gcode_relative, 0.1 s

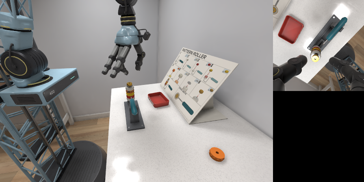R 591 -35 235, 0 0 -100, -68 -74 0, 50, tips 0 -39 176, 30 123 158, 0 35 178, -30 123 158. Base. Camera 649 -580 404, -7 88 -47, 100 5 -6

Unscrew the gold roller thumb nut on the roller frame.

G91 G1 X-2.9 Y4.4 Z-1.9 A0.0 B-0.1 C-8.7 S50.4
